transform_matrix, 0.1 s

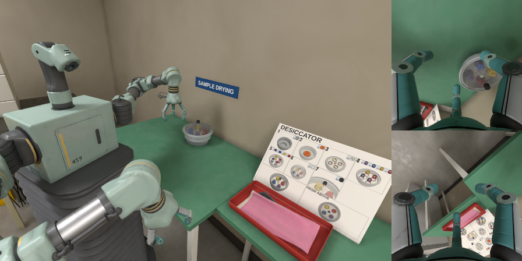R 489 -30 135, -1 39 -92, 0 92 39, 80, tips 0 -48 147, 41 24 147, -42 24 147. L 113 535 190, 0 0 -100, -63 77 0, 99, tips 0 58 146, 50 -29 147, -50 -29 147. Base. Camera 725 -332 616, -42 79 -44, 87 48 3
right matrix: -1.000 -0.005 -0.007 0.489 -0.007 0.920 0.393 -0.030 0.004 0.393 -0.920 0.135; gripper: 0.080; thumb: 0.000 -0.048 0.147; index: 0.041 0.024 0.147; middle: -0.042 0.024 0.147
left matrix: -0.774 -0.633 -0.001 0.113 -0.633 0.774 0.002 0.535 0.000 0.002 -1.000 0.190; gripper: 0.099; thumb: 0.000 0.058 0.146; index: 0.050 -0.029 0.147; middle: -0.050 -0.029 0.147
base: 0.000 0.000 0.000

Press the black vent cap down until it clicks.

right matrix: -1.000 -0.005 -0.007 0.489 -0.007 0.919 0.393 -0.030 0.004 0.393 -0.919 0.136; thumb: 0.000 -0.049 0.147; index: 0.042 0.024 0.147
left matrix: -0.774 -0.633 -0.002 0.101 -0.633 0.774 -0.003 0.518 0.004 -0.001 -1.000 0.189; gripper: 0.100; index: 0.051 -0.029 0.146; middle: -0.050 -0.029 0.146
